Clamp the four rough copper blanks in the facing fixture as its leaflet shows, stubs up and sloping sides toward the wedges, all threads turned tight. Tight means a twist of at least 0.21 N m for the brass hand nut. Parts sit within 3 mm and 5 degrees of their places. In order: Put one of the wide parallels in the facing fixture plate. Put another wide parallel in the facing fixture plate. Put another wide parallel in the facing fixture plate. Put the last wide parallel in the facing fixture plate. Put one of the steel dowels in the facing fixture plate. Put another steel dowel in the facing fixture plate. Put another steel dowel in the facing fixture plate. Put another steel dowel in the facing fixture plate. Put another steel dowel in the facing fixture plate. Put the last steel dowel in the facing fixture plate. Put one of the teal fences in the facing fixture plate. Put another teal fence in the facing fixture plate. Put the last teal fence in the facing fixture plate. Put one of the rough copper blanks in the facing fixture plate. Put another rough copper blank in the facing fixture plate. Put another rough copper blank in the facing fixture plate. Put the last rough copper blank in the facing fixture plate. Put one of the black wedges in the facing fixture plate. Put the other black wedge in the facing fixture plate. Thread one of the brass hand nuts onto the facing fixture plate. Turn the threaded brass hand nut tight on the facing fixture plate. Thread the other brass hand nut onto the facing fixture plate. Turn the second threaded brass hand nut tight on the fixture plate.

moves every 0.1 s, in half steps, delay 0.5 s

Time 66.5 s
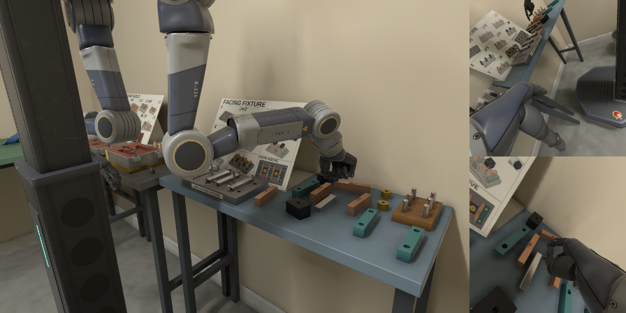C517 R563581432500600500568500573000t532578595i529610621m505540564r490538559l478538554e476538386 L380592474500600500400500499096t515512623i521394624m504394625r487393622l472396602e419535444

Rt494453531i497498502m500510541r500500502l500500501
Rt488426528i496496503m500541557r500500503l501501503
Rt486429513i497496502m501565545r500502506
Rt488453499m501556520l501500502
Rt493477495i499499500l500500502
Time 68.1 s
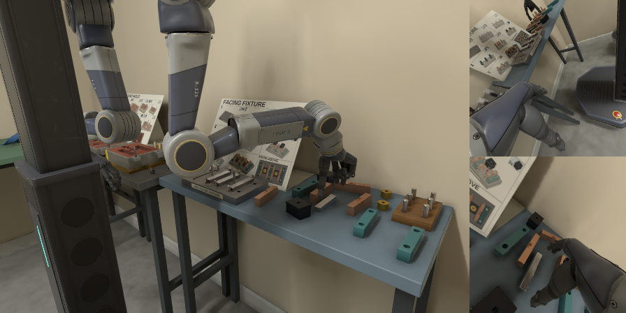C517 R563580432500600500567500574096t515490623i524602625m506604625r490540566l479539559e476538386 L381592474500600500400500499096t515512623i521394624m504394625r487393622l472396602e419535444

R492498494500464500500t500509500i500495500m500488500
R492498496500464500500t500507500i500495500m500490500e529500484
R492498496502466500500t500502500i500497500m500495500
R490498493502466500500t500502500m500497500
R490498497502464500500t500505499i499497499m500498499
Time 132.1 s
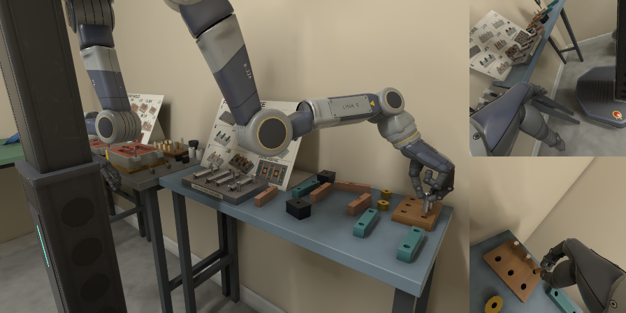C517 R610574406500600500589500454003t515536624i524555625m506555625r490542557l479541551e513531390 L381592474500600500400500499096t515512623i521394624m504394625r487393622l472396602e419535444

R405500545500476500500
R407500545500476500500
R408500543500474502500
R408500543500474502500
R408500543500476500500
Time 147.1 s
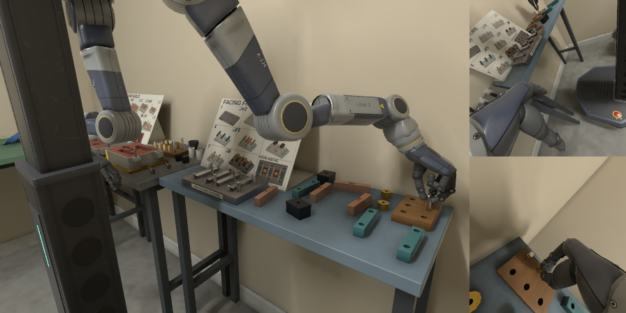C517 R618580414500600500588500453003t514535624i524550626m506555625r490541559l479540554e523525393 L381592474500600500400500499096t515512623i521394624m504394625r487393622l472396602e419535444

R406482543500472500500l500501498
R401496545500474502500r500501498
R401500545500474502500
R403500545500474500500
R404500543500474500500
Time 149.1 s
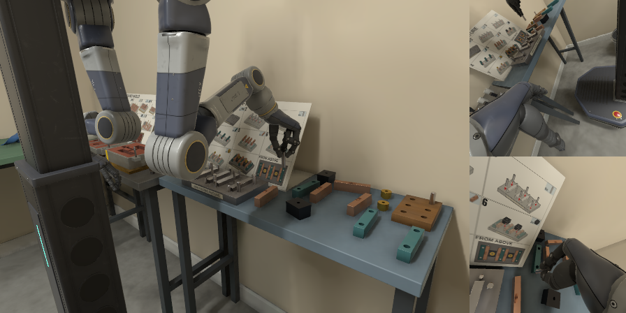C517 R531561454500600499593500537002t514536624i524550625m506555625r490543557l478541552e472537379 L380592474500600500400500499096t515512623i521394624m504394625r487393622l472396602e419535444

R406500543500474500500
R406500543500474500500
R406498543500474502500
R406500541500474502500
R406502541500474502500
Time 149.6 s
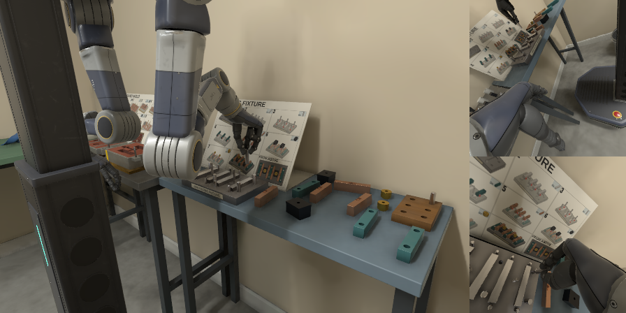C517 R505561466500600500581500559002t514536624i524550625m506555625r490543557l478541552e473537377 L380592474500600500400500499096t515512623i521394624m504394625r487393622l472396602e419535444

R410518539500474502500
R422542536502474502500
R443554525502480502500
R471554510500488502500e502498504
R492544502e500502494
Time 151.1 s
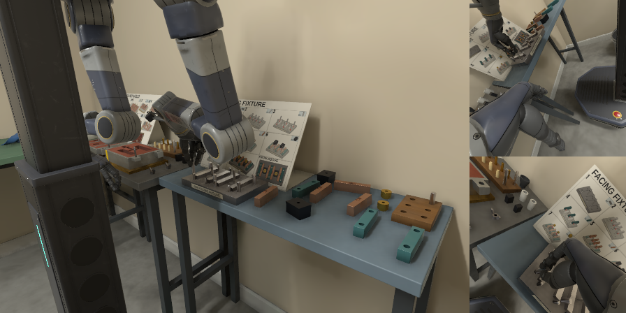C517 R460577487500600499546501589002t515536624i524550626m506555625r490543556l478542551e495536400 L380592474500600500400500499096t515512623i521394624m504394625r487393622l472396602e419535444

hold
R502500496
hold
hold
hold
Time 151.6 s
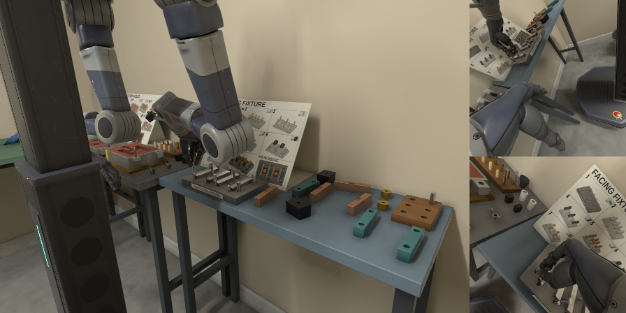C517 R460577487500600500547501589002t516536624i524550626m506555625r490543556l478542551e495536400 L380592474500600500400500499096t515512623i521394624m504394625r487393622l472396602e419535444

hold
Rt501508497m500495497
hold
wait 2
R500504502496500498500
R500508506492500496500
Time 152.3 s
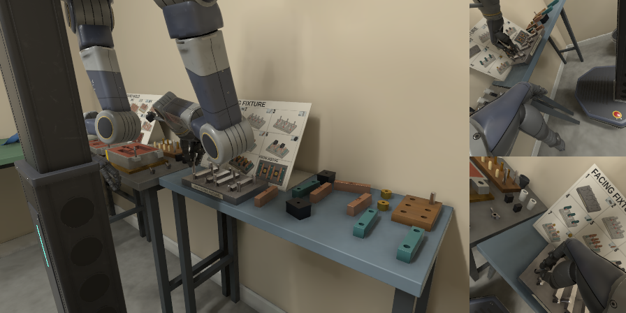C517 R461577486500600500547501589002t516536624i524550626m506555625r490543556l478542551e495536400 L380592474500600500400500499096t515512623i521394624m504394625r487393622l472396602e419535444

R498506506494502496500
R498504502
R500504498
R500504496
R500504496
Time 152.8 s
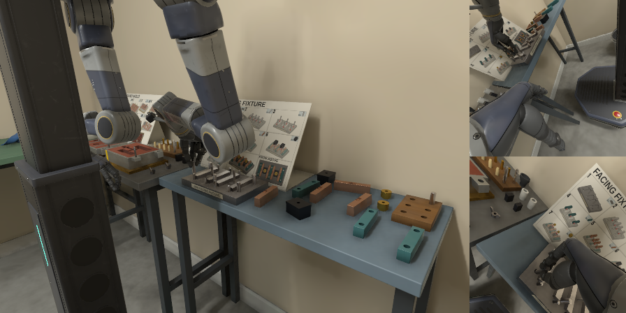C517 R461578487501600497546502589002t516536624i524550626m506555625r490543556l478542551e495535401 L380592474500600500400500499096t515512623i521394624m504394625r487393622l472396602e419535444

R500506498
hold
hold
hold
R500504498
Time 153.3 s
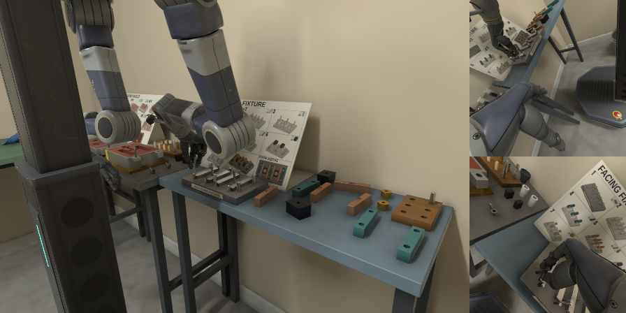C517 R460579488502600496547503588002t516536624i524550626m506555625r490543556l478542551e496534405 L380592474500600500400500499096t515512623i521394624m504394625r487393622l472396602e419535444

R500510498t500509498
R500512496
R498512496
R500508498
R500504498
R500502498
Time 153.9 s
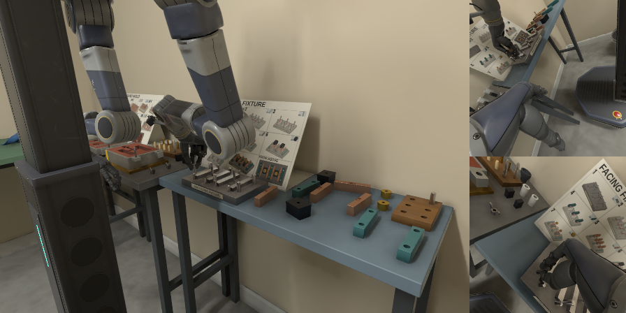C517 R460580488502600496547503588002t516536624i524550626m506555625r490543556l478542551e496535404 L380592474500600500400500499096t515512623i521394624m504394625r487393622l472396602e419535444

hold
hold
Rt500504499m500498499
Rt501500500m500499500
Rt500498500i500502501m500502500
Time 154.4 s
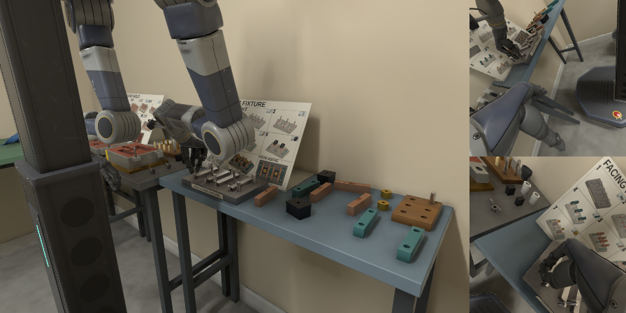C517 R460583488502600496547503588002t515536624i524550626m506555625r490543556l478542551e495535404 L380592474500600500400500499096t515512623i521394624m504394625r487393622l472396602e419535444

Rt500497500i501507502m500503500
Rt500497500m500504500
R500500498t500493500i501512500m500508500r500499502l500499501
Rt500495500i499512499r500496504l501497503
Rt500498500i499509498r500499505l501498506
Rr500499503l500499503
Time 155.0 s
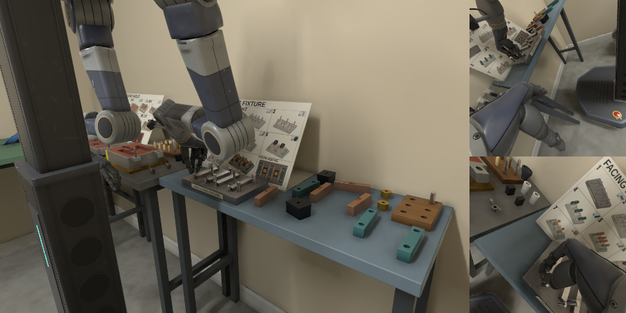C517 R460583488502600496547503588005t515534625i524550626m506557625r490543556l478542551e495535404 L380592474500600500400500499096t515512623i521394624m504394625r487393622l472396602e419535444

Rr500501504l500500502
Rl500500502
Ri500499500r500501503
R500488498r500500502
R502468496l500500502
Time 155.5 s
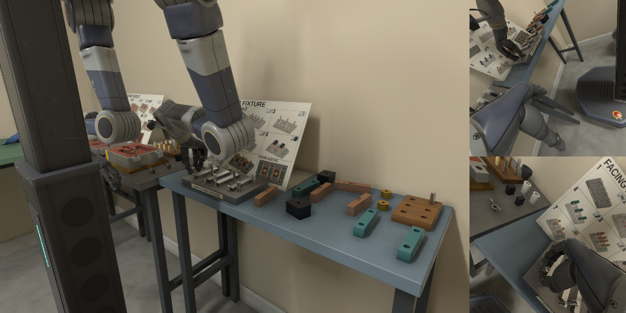C517 R460583488502600496547503588022t515528625i524565626m506565625r490541560l479540555e495535404 L380592474500600500400500499096t515512623i521394624m504394625r487393622l472396602e419535444

R514450493500504500500r500499501
R537442484500512500500r500499501
R562450473500516502500r500499501l501500501
R584470465500516500500
R594488459500516500500
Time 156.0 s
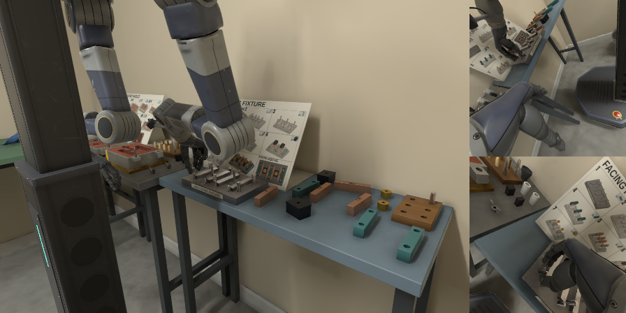C517 R461582488502600496547503588022t515528625i524565625m506565625r490542564l478540557e496535404 L380592474500600500400500499096t515512623i521394624m504394625r487393622l472396602e419535444

R598496457500518500500
R598500457502518498500
R598500459502518498500
R598500459500518498500
R600500459500518500500
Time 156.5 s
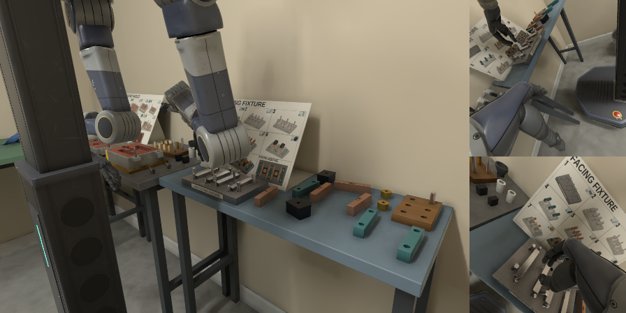C517 R476570482501600496557503582022t515528625i524565625m506565625r490540566l479540559e493537394 L380592474500600500400500499096t515512623i521394624m504394625r487393622l472396602e419535444

R600500459502518500500
R600500459502518498500
R598500459500518498500
R598498459500518500500
R598498459500518500500
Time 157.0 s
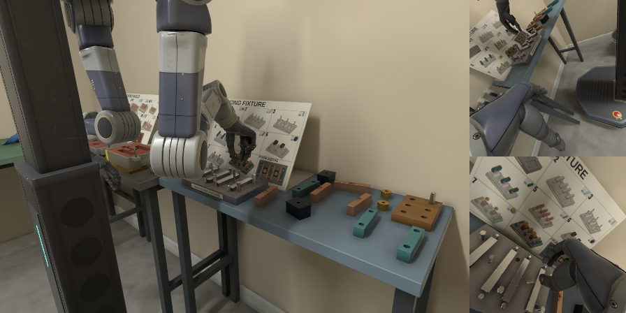C517 R504570470500600496571503571022t515528625i524565625m506566625r490540566l479540559e474537378 L380592474500600500400500499096t515512623i521394624m504394625r487393622l472396602e419535444

R598498459500518498500
R598500459502518498500
R598500459502518498500
R598500459500518500500
R598498459500518500500
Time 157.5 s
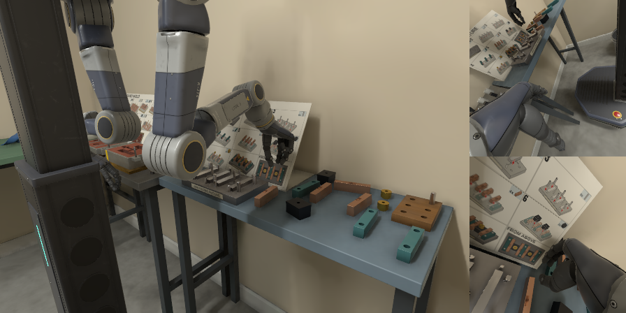C517 R532570459499600497582502558022t515528625i524565625m506566625r490540566l479540559e471537380 L380592474500600500400500499096t515512623i521394624m504394625r487393622l472396602e419535444

R598498459502518498500e558496507
R598498459502518498500e562494503
R598498457500518498500
R596498459500518498500
R596498459502518498500
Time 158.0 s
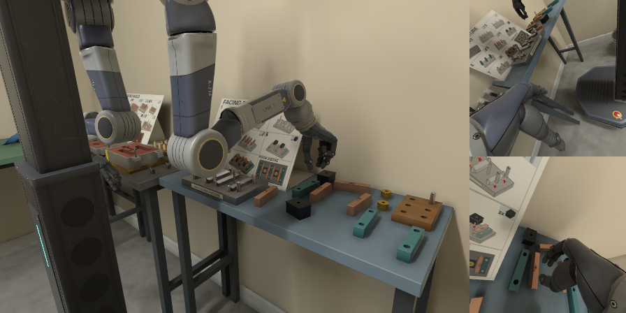C517 R560570448499600498590502543022t515528625i524565625m506566625r490540566l479540559e481538385 L380592474500600500400500499096t515512623i521394624m504394625r487393622l472396602e419535444

R598498459502518498500
R598498459500518498500
R596498459500518498500
R596498461500516498500
R596498461500516498500
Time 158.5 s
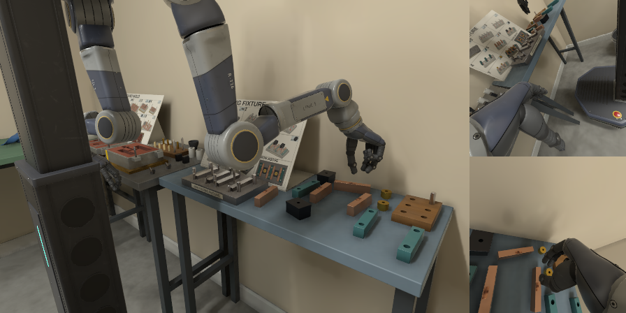C517 R588570437499600499596501526022t515528625i524565625m506566625r490540566l479540559e498536386 L381592474500600500400500499096t515512623i521394624m504394625r487393622l472396602e419535444

R582504466500514498500
R555516477502510498500
R527522487500506498500
R506518496
R498512500
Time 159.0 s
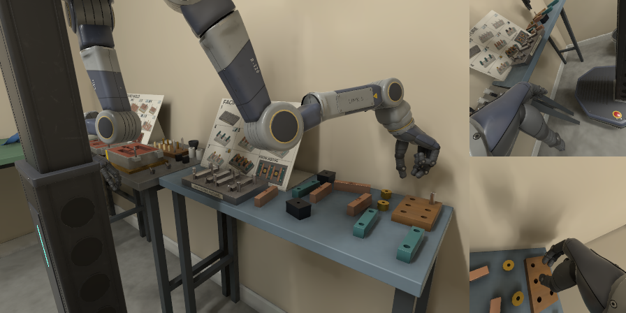C517 R615570426499600499599501510022t515528625i524565625m506566625r490540566l479540559e518529388 L381592474500600500400500499096t515512623i521394624m504394625r487393622l472396602e419535444

hold
R498502502
hold
R498498500
hold
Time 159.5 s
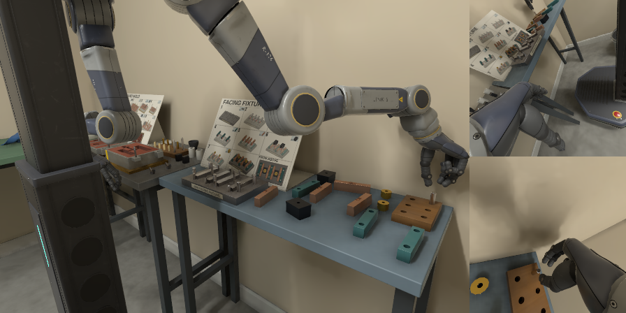C517 R626575422500600500600500503022t515528625i524565625m506566625r490540566l479540559e528522390 L381592474500600500400500499096t515512623i521394624m504394625r487393622l472396602e419535444

hold
hold
hold
R496498500
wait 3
R496508500
R494520500
R494530500
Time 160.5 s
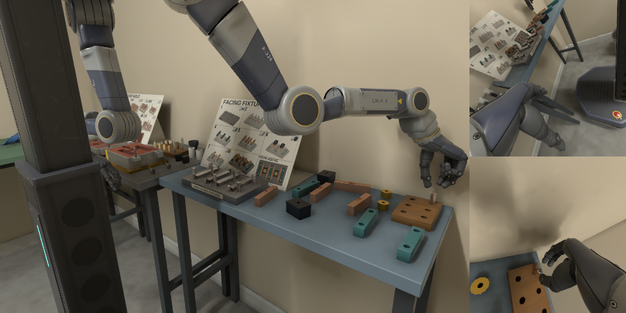C517 R626575422500600500600500504022t515528625i524565625m506566625r490540566l479540559e527522391 L381592474500600500400500499096t515512623i521394624m504394625r487393622l472396602e419535444

R496532500
R498524500502500500500
R498514500
hold
R498500498
hold
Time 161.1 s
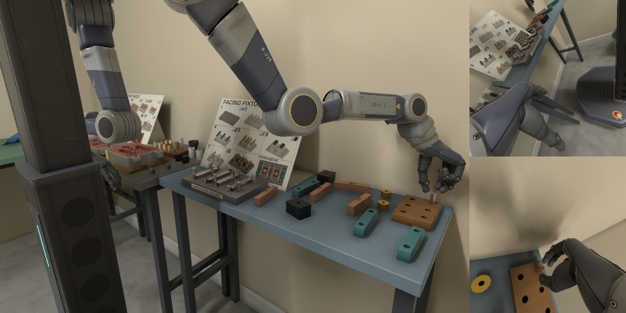C517 R626580422500600500600500504022t515528625i524565625m506566625r490540566l479540559e527522391 L381592474500600500400500499096t515512623i521394624m504394625r487393622l472396602e419535444

hold
Rt500505500i500496500m500496500
Rt500506500i500495500m500495500
Rt500506500i500495500m500495500
Rt500506500i500495500m500495500
Rt500506500i500495500m500495500
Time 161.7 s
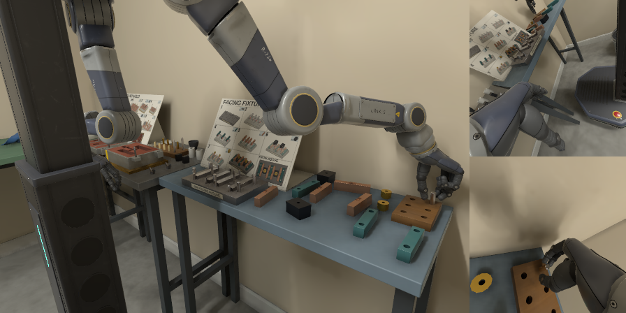C517 R626584422500600501600500504022t515528625i524565625m506566625r490540566l479540559e527522391 L381592474500600500400500499096t515512623i521394624m504394625r487393622l472396602e419535444

Rt500506500i500494500m500495500
Rt500502500i500499500m500499500
Rt501506498i499498499m500498499
Rt501511496i499496498m499496498r500500497l500500497
Rt501510496
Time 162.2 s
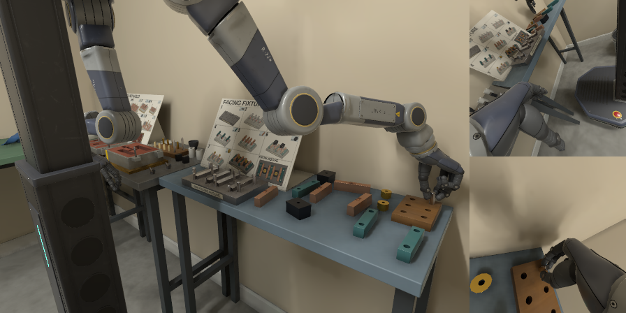C517 R626584422500600501600500504008t515536625i524559626m506559625r490540566l479540559e527522391 L381592474500600500400500499096t515512623i521394624m504394625r487393622l472396602e419535444

Rt501510497i499493498m500494498r500500497
Rr500500497l501501498
Rl501501498
Rr500500497l501501498
Rr500500497l500500498
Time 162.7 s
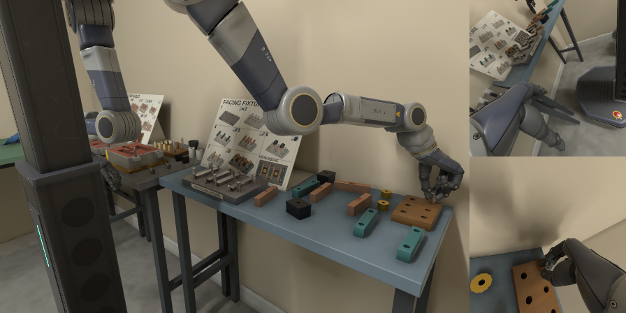C517 R626584422500600500600500504003t515539625i524557626m506557626r490540564l479540558e527522391 L381592474500600500400500499096t515512623i521394624m504394625r487393622l472396602e419535444

R496496500
R496488500r500501497l500500498
R498476500
R498460500
R496448500500498500500r499501499l500501499e503498490
R488436503500492500500e499502486
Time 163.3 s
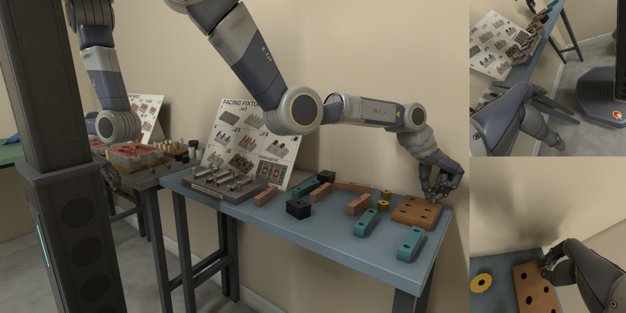C517 R626584422500600500600500504003t515539625i524556626m507556626r490540559l479541554e527522391 L381592474500600500400500499096t515512623i521394624m504394625r487393622l472396602e419535444

R477428509500484500500
R451438521500478500500t502510497r500502499
R426452532500472500500
R412474537500470502500
R408490541500470502500
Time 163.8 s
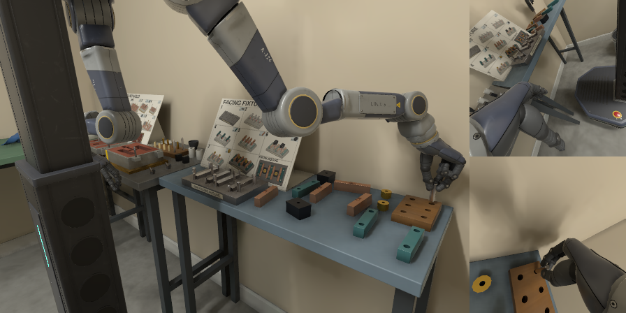C517 R626576422500600501600500504003t515539625i524556626m507556626r490541557l479541552e527522390 L381592474500600500400500499096t515512623i521394624m504394625r487393622l472396602e419535444

R405498545500470500500
R404500543500470500500
R404500543500470502500
R406500543500470502500
R406500543500468502500
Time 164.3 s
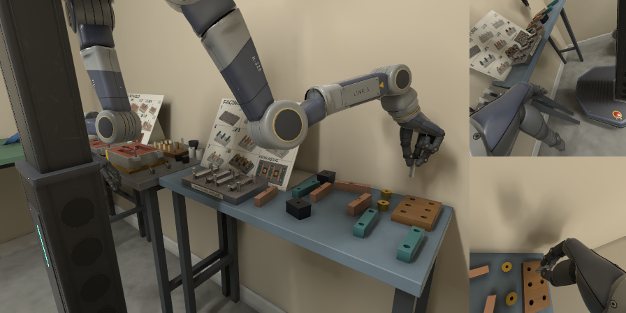C517 R611562428500600500597500525003t515539625i524556626m507556626r490543556l478542551e518528387 L381592474500600500400500499096t515512623i521394624m504394625r487393622l472396602e419535444

R406500541500470500500
R406500541500470500500
R406500541500470502500
R408498541500470502500
R408500541500470500500
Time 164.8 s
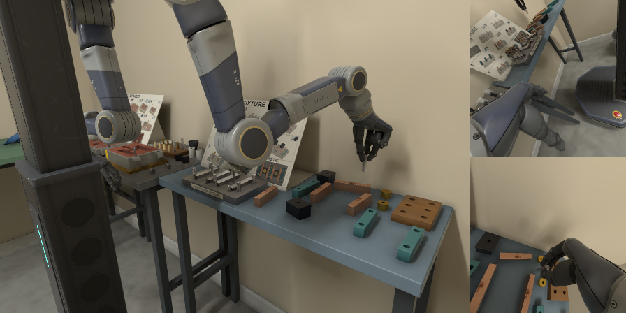C517 R585562440500600500586500552003t515539625i524556626m507556626r490543556l478542551e502535386 L381592474500600500400500499096t515512623i521394624m504394625r487393622l472396602e419535444

R406500541500470500500
R406500541500470502500
R406498539500470502500
R406498541502470500500
R408500541502472500500
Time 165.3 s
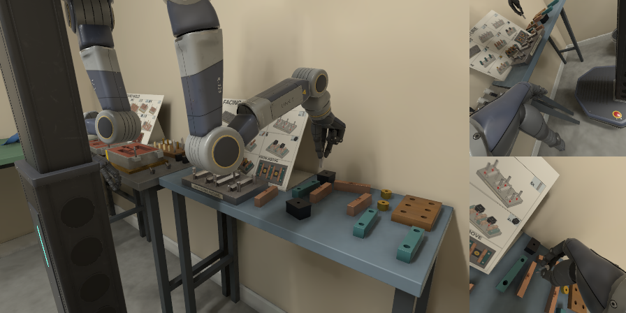C517 R559562452500600500567500574003t515539625i524556626m507556626r490543556l478542551e488538385 L381592474500600500400500499096t515512623i521394624m504394625r487393622l472396602e419535444

R408500541500472502500
R408498541500470502500
R408498539502470500500
R408502539502470500500
R410510539500470500500
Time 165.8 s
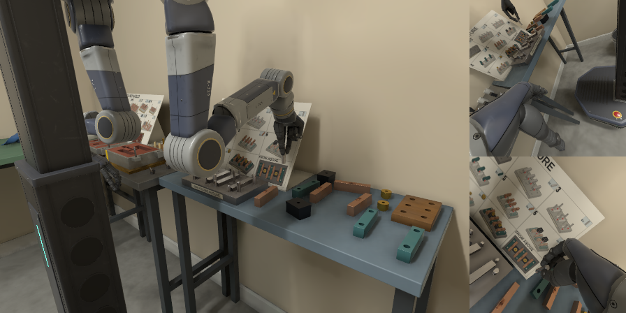C517 R533562464500600500543500590003t515539625i524556626m507556626r490543556l478542551e479538383 L380592474500600500400500499096t515512623i521394624m504394625r487393622l472396602e419535444

R420530536500472500500
R434550528500474502500
R459556516500482502500
R484550505502492500500
R496534498
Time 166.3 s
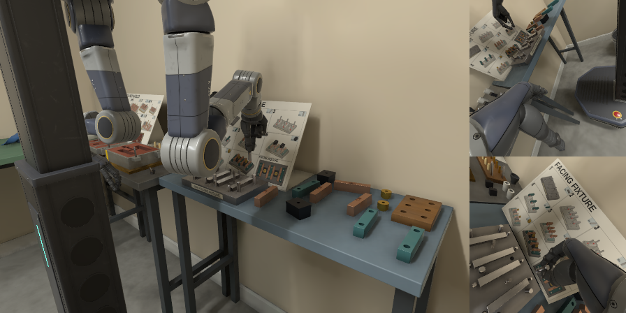C517 R507562476500600500516500599003t515539625i524556626m507556626r490543556l478542551e479538382 L380592474500600500400500499096t515512623i521394624m504394625r487393622l472396602e419535444

R500518498
R500510498
hold
hold
hold
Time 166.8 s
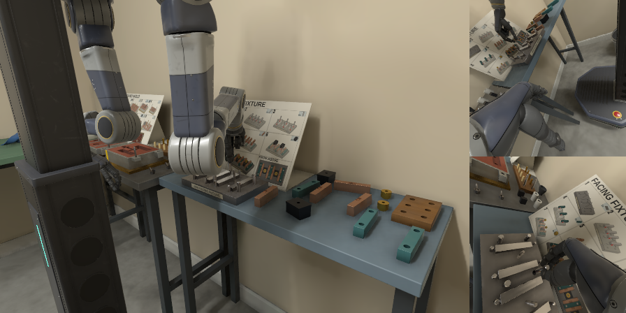C517 R493574482500600499496501600003t515539625i524556626m507556626r490543556l478542551e481538383 L380592474500600500400500499096t515512623i521394624m504394625r487393622l472396602e419535444

hold
hold
hold
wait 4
R500500498i498493497m499495497
hold
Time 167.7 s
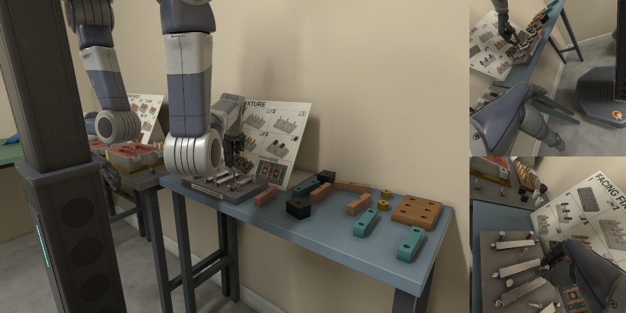C517 R493577482500600500496500600003t515539625i524556626m507556626r490543556l478542551e480538382 L380592474500600500400500499096t515512623i521394624m504394625r487393622l472396602e419535444

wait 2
R502502498502500500500
R504504498504500498500
R504504498
R500504498
R500504498
R500506498
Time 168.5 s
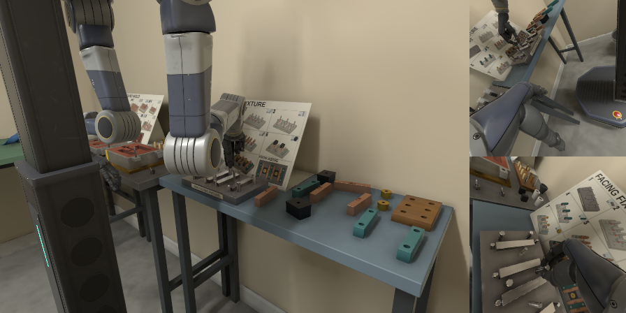C517 R493577482500600500496500600002t515538625i524556625m506556625r490543556l478542551e480538382 L380592474500600500400500499096t515512623i521394624m504394625r487393622l472396602e419535444

R500506498
R498506498
hold
hold
hold
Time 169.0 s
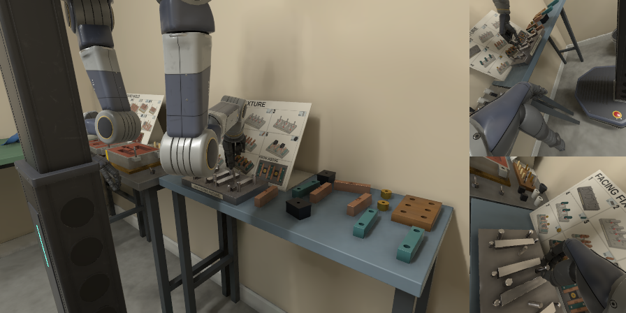C517 R494579482500600502496498600002t515538625i524556625m506556625r490543556l478542551e478538381 L380592474500600500400500499096t515512623i521394624m504394625r487393622l472396602e419535444

R500494498
R500490498m500497499
R500492498
R500496498
R500496498
hold
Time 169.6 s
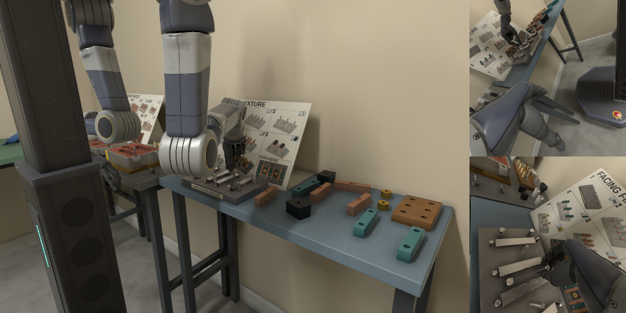C517 R493580482500600502496498600002t515538625i524556625m506555625r490543556l478542551e478538381 L380592474500600500400500499096t515512623i521394624m504394625r487393622l472396602e419535444

Rt502508497i498494498
Rt502507498i499495499m500497499r500499501
Rr500499502l500499501
Rt501507498i499494498
hold
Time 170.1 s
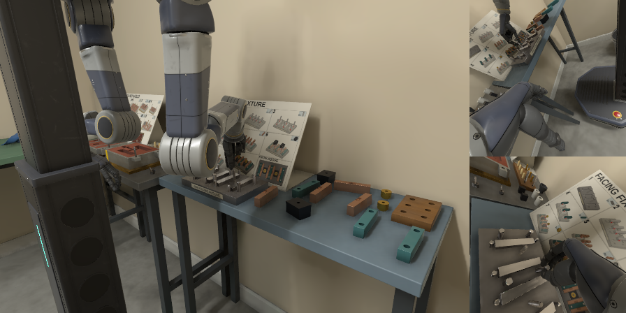C517 R494579482500600502496498600003t515539625i524556625m506556625r490543556l478542551e478538381 L380592474500600500400500499096t515512623i521394624m504394625r487393622l472396602e419535444

hold
R498500500502500498500
R498500502
R498500502
R500502500
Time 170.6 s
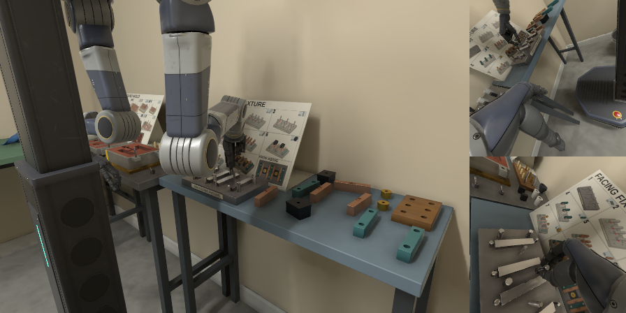C517 R494579482500600502496498600003t515538625i524556626m506556625r490542557l478541552e478538381 L380592474500600500400500499096t515512623i521394624m504394625r487393622l472396602e419535444

R500504498
R500506498
R500508498
R500510498t501509497
Ri498494498
